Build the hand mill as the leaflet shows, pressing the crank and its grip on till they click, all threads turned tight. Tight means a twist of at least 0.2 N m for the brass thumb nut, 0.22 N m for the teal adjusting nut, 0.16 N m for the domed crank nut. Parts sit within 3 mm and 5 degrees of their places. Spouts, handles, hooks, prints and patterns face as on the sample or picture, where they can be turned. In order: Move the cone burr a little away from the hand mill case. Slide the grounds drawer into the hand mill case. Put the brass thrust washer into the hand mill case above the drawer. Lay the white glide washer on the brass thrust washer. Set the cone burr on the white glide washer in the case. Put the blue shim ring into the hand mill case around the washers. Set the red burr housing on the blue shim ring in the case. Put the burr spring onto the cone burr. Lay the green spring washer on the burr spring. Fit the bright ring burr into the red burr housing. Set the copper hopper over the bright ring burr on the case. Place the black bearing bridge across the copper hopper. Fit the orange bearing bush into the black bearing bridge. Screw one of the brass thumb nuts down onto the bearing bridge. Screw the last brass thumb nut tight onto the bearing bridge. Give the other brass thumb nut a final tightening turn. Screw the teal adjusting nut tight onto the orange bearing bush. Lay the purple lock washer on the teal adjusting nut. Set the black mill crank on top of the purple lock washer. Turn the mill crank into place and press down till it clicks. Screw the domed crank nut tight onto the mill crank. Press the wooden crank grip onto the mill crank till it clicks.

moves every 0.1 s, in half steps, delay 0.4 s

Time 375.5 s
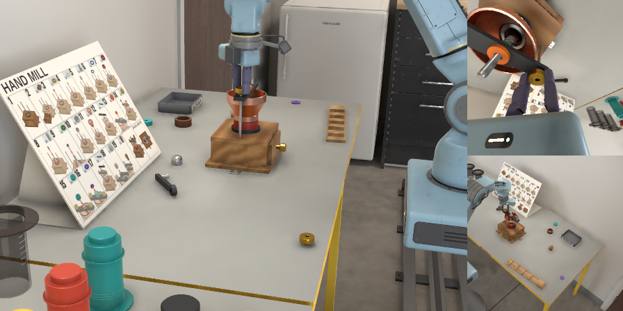C520 R506588602500600500547500412024e579503612

R483498508502612501500
R484498511502612501500
R486498511502612501500
R489498515502612501500
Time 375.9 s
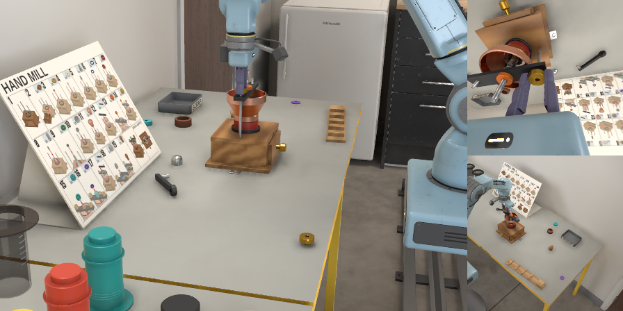C520 R504588601500600500468500405024e577503606

R493496516502612501500
R495496517503612499500
R499496517503614499500e496500483
R502496516502614501500
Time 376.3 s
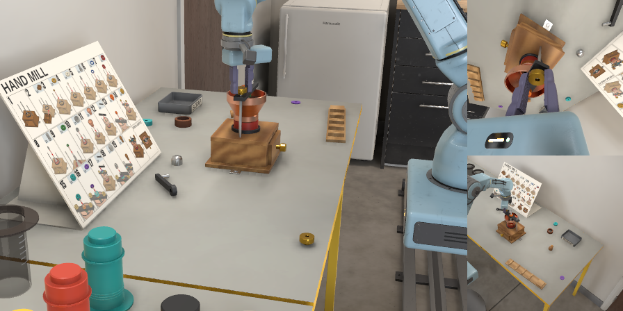C520 R502588603500600499408500461024e575503601

R504496515502612501500
R507496514502612501500
R509496510502614501500
R511496509500614500500
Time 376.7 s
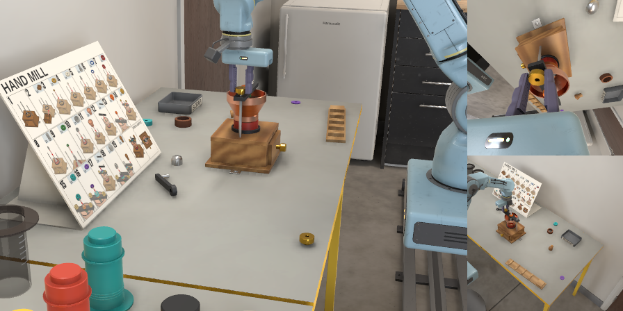C520 R502589605500600500410500544024e574503596

R511496505500606500500
R509496504502590501500
R507496503502564501500
R504496502500532500500
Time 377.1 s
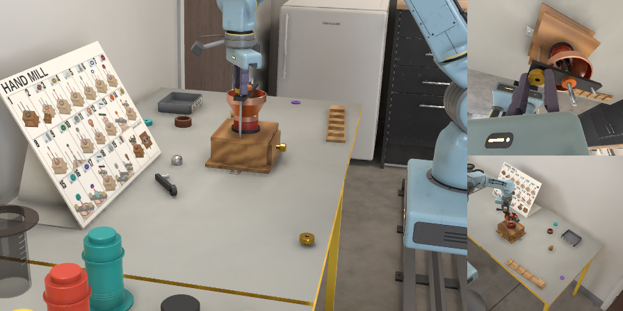C520 R504589607500600500473500596024e574502591

hold
hold
R501496503500500500513
hold
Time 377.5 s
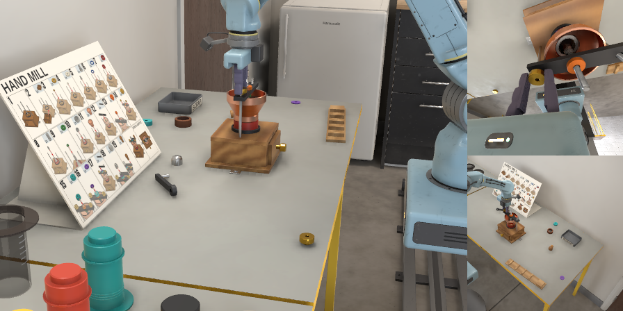C520 R505589607500600500530500595024e575502586

hold
hold
R497500501500488500500
R496502505500464500500
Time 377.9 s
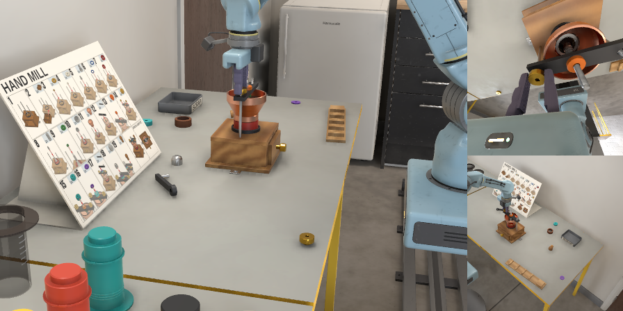C520 R505589607500600500532501595027e575502586

R492504508501436498500e496502524
R488504503501410498500e495504531
R485502500500396500500
R485500495500390500500
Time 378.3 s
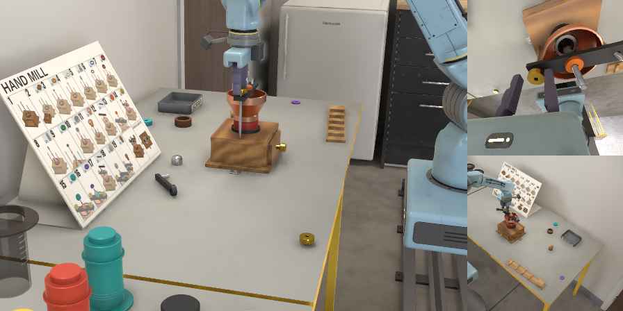C520 R505588608500600500525500597037e575502586

R486500492500390500500
R488500488498392499500
R490500487498390499500
R493500486500388500500
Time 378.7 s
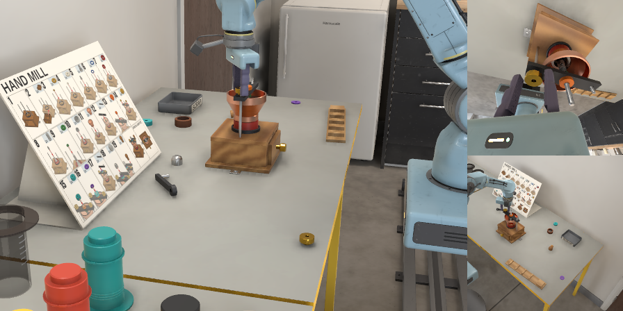C520 R502589608500600500458500591037e574503592

R496500485500390500500
R500500485500390500500
R503500484500390500500
R507498484500390500500
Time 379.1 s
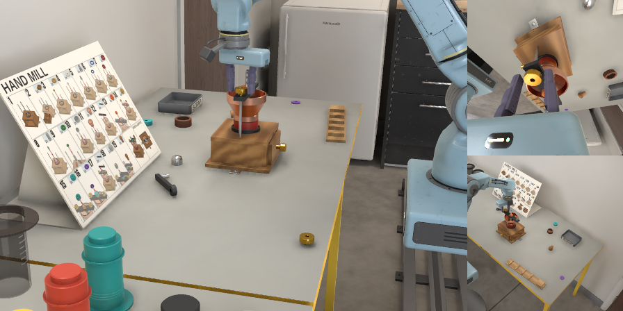C520 R500589606500600500405500531037e573504596

R510500487500390500500
R513500490500390500500e511498529
R515500491500390500500
R515500496500390500500
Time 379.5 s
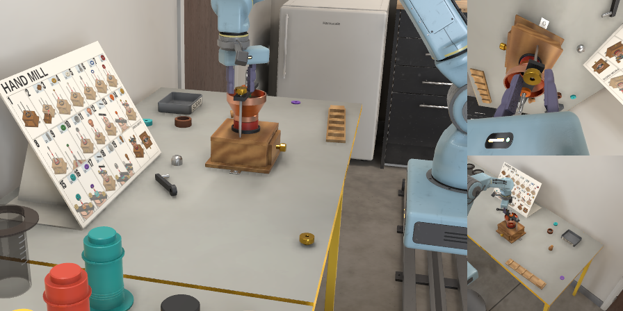C520 R500588602500600500413500451037e574504600

R515500496500388500500
R517500501498390499500
R515500505498392499500
R514500508500394500500
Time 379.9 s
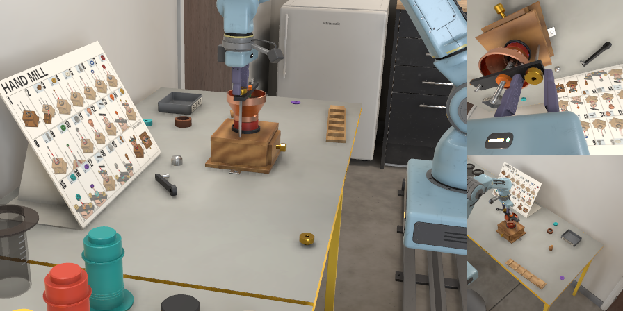C520 R503588600500600500476500403037e576503605

R513500510500396500500
R510500511500396500500
R507500514499394502500
R504500515499396502500e506510540
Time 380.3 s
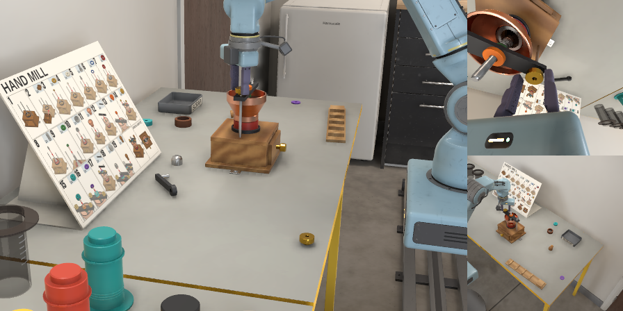C520 R506588601500600500556500417037e579503611

R502500516500396500500
R497500516498394499500
R496498514498396499500
R494500515500396500500
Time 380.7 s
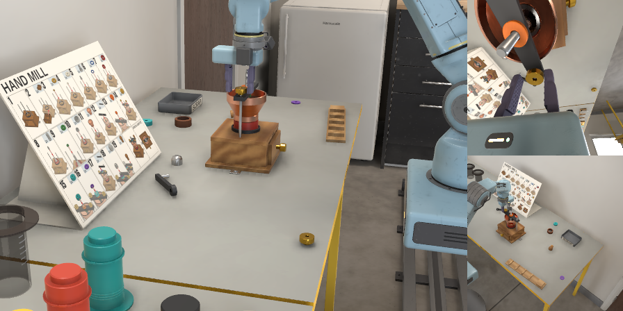C520 R508588603500600500598500481037e581503617

R491502511500398500500e490536557
R489502504498406499500e486546568
R488500501498426499483e487534545
R491498496500454500500
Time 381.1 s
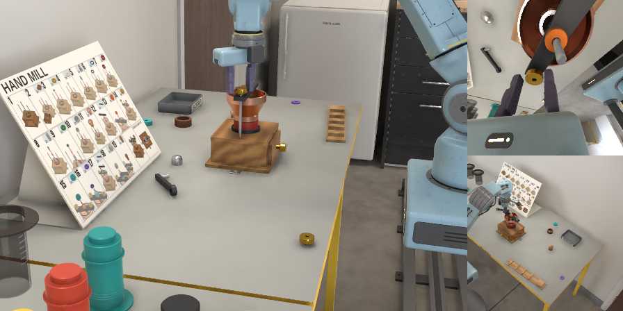C520 R508588607500600500583500556037e581506625

hold
R500502500500498500500
R500502500500500500492
hold
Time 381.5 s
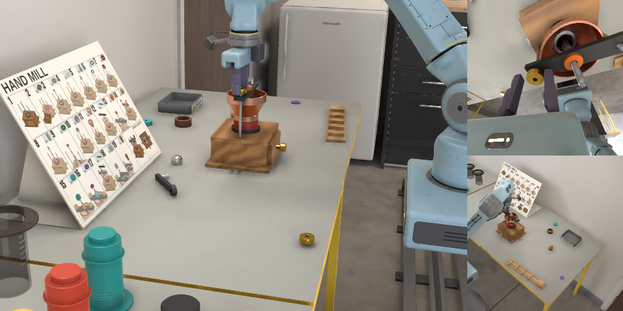C520 R506588607500600500534500594032e579514636

R502502501500502500500
R502502501500524500500
R505502498500550500500
R508502497500576500500e510470458
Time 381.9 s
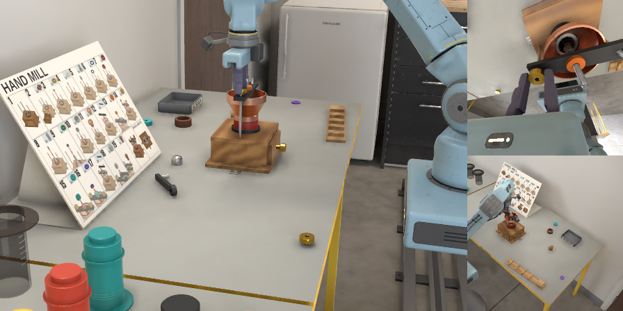C520 R505588607500600500531500595024e578514636

R507502494500594500500e510458437
R506502492503604499500
R505502489503606499500
R503502488500606500500
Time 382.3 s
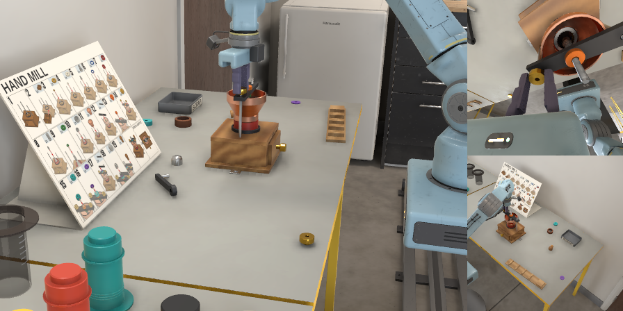C520 R506588607500600500554500584024e579513635

R499502487500606500500
R497502488501604498500
R494502489501604498500
R491502490501606498500
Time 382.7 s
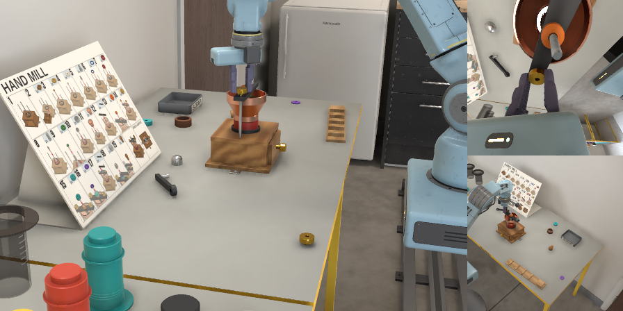C520 R507588605500600500597500523024e580506624

R489502491501608498500
R486502492501608498500e489500475
R485502494502610501500e488502477
R484502497502610501500
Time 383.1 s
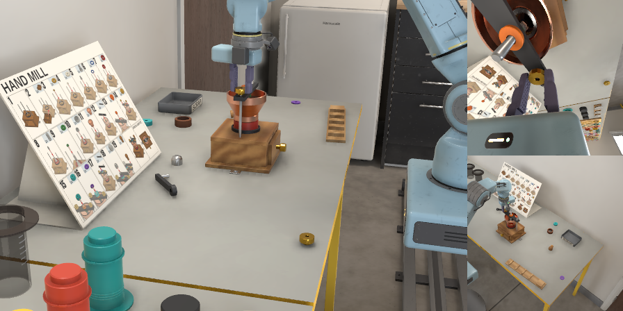C520 R507588603500600500585500447024e580503616

R483502499500608500500
R481502503502610501500
R482502505502610501500
R483502508502610501500
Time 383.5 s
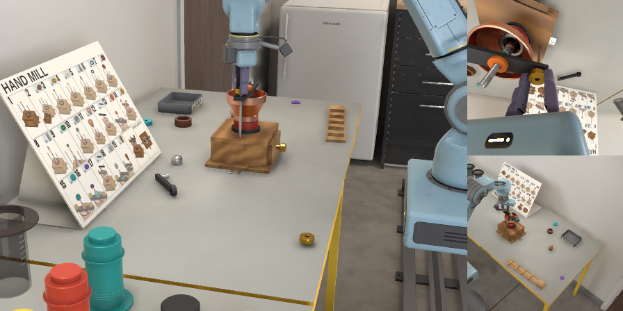C520 R505588601500600500519500402024e578503610

R484502511502610501500
R488502512502610501500
R490502513502610501500
R494502515502608501500
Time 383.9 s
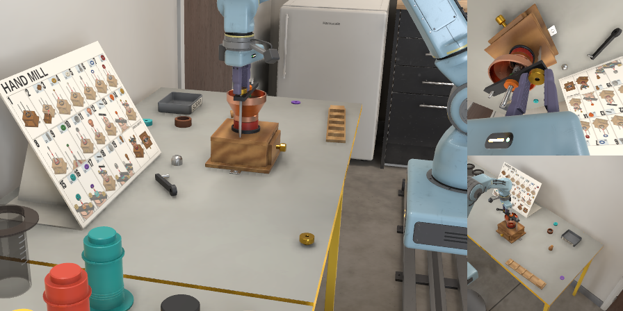C520 R503588601500600500441500419024e576503604

R495502515502610501500e496500485
R498502514502610501500
R501502513502608501500
R503502512502610501500
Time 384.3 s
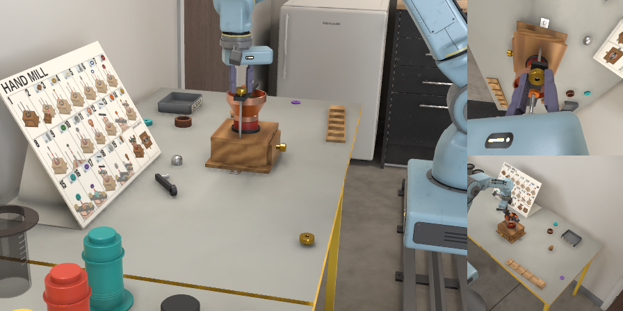C520 R502588604501600500401501489024e575503599

R506502511502610501500
R508502508502612501500
R508502506502610501500
R509502504502602501500
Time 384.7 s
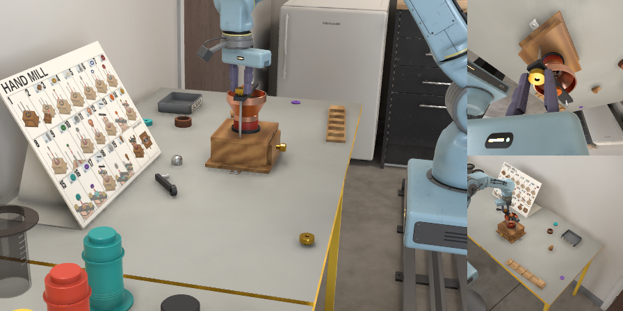C520 R502589606501600500424501565024e574503595

R508502501502584501500e504498482
R504502500502560501500e503500488
R502502501502528501500
hold
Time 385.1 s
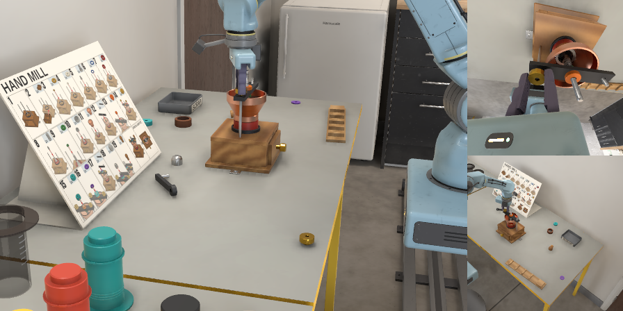C520 R504589607500600499496501600024e574502589

hold
R499502502502500501513
hold
hold
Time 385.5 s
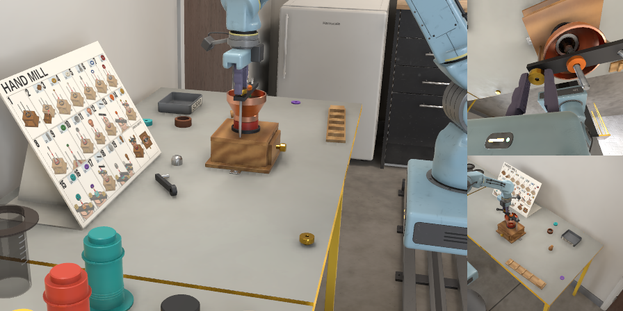C520 R505589607500600499532501595024e575502587

hold
R498500499501496498500
R497498503501474498500
R494498508500448500500
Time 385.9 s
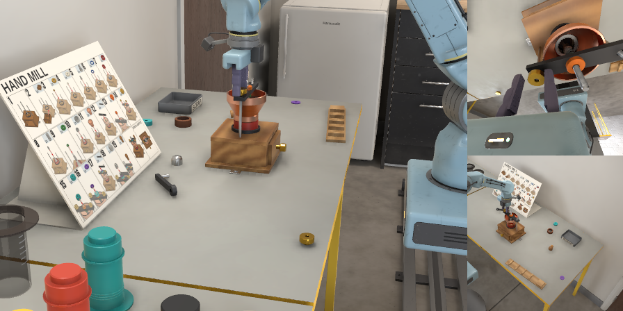C520 R505589607500600500532500595037e575502587

R492498508500420500500
R487500501500400500500
R485502495498392499500
R485500495498390499500
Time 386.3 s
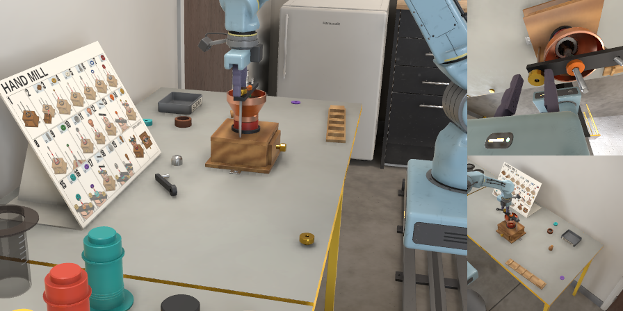C520 R505589608500600500519500598037e575502587

R486500492500390500500
R489500486500390500500
R494502484500390500500
R496502485500390500500e501502527
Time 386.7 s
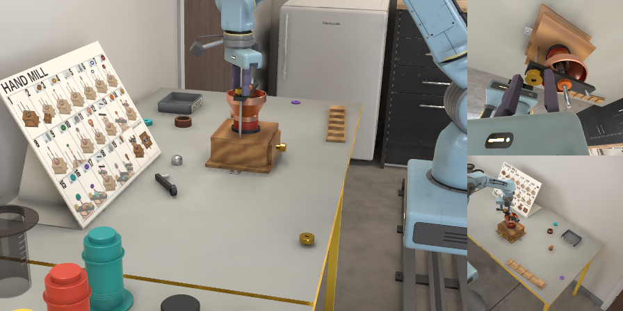C520 R502589608500600500448500585037e574503592

R498500484500390500500
R502500486500392500500
R507500484500390500500
R508500486500388500500
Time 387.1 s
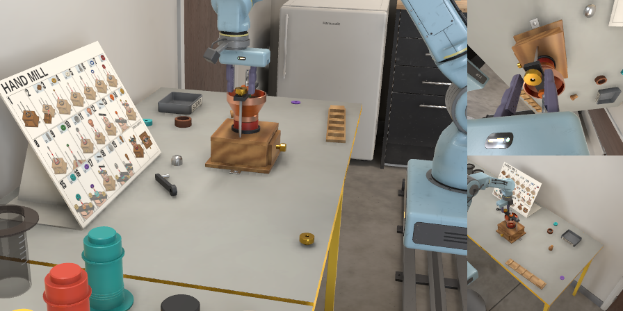C520 R500589605500600500402500519037e573504596

R509500489500390500500
R513500490500392500500
R516500494500390500500
R517500496500390500500
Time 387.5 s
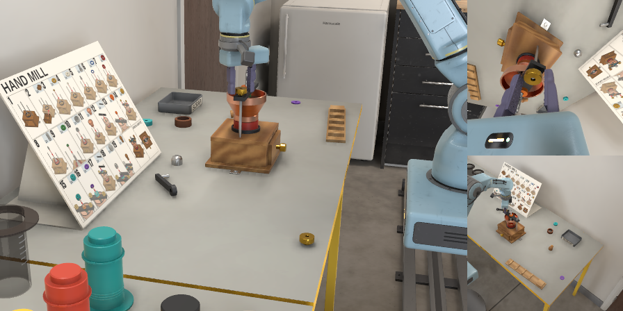C520 R501589602500600500420500441037e574504601

R515500500500392500500
R516500503500392500500e512500532
R515500506500390500500e511502535
R513500510500394500500
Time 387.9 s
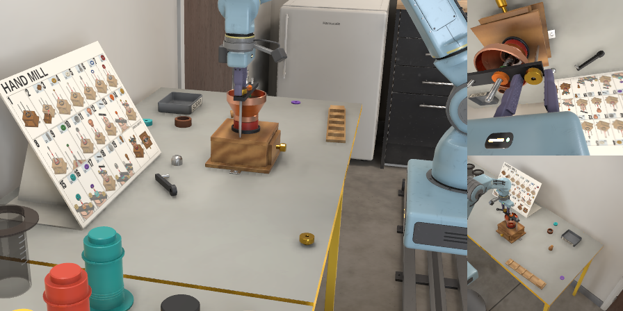C520 R504589600500600500489500401037e577503606

R510500511500396500500
R508498512500396500500
R504500515498394499500
R504500515498394499500
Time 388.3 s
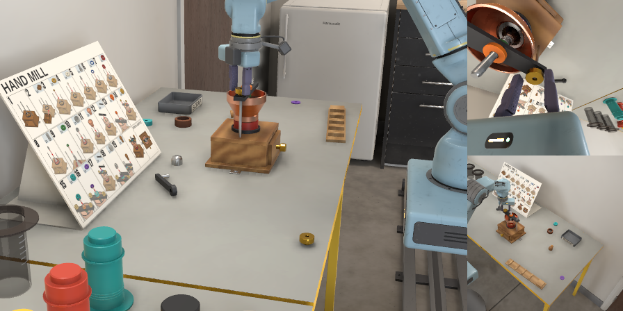C520 R507589601500600500565500424037e579503612

R502500516499396502500
R498500514499396502500
R494502515500396500500e495522541
R490502513500396500500e491532555
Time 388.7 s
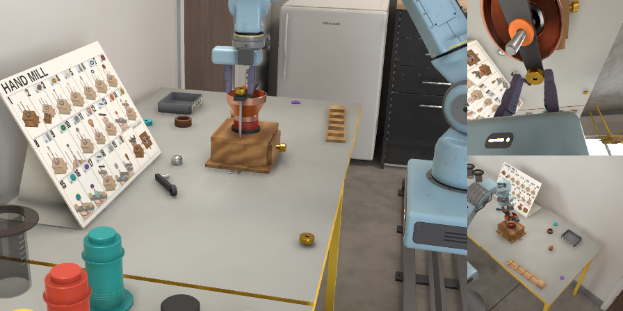C520 R508589604500600500600500493037e581504618

R488500508498404499500e486544566
R488500501498418499500e484540552
R490502498500442500483e489524526
R495500496500472500500
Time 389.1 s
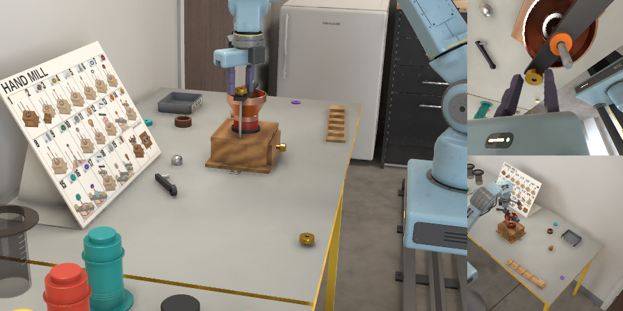C520 R508589607500600500576500565037e581507626

hold
hold
hold
hold
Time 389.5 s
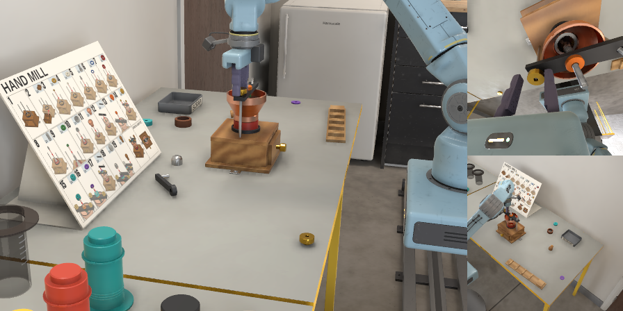C520 R505588607500600500532500595037e578514636

hold
R500500500500500500492
hold
hold
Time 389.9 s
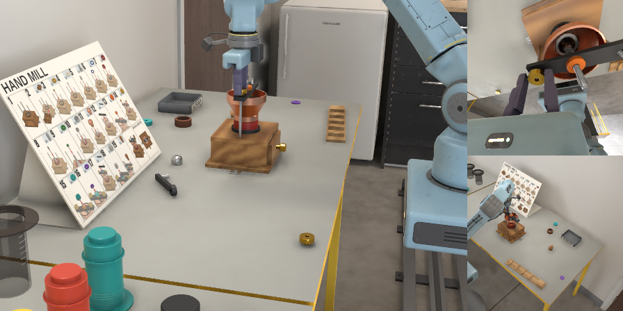C520 R505588607500600500531500595025e578515636

R502500501500512500500
R504500500500538500500
R506500496502566501500e508476471
R507500494502590501500e510458441
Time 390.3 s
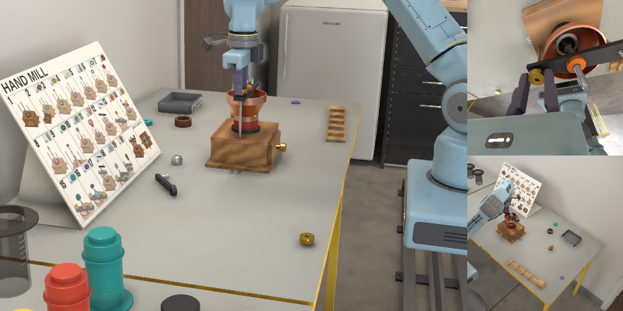C520 R505588607500600500531500595024e578515636

R508500492500602500500e510460437
R506500492500606500500e506472450
R503498488503604499500e503482462
R500500489503604499500
